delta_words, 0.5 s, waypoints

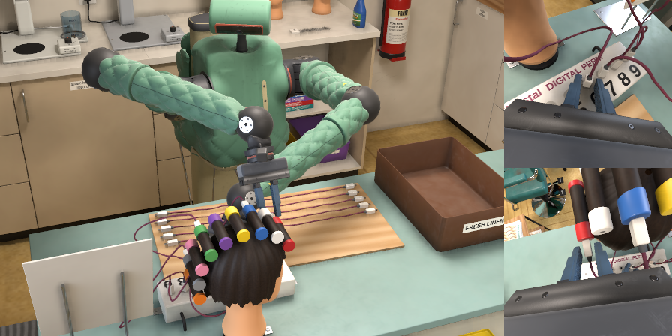R 47 920 1314, 18 82 -54, -95 0 -32, 23. L -90 1132 1346, -35 64 -68, -89 0 45, 23. Base. Camera 1210, 0 52 85, 100 0 0

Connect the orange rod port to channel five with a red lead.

R right 0 tipaway 0 L right 29 up 23 away 59 tipaway 7 cw 5 tipright 9 B500500500
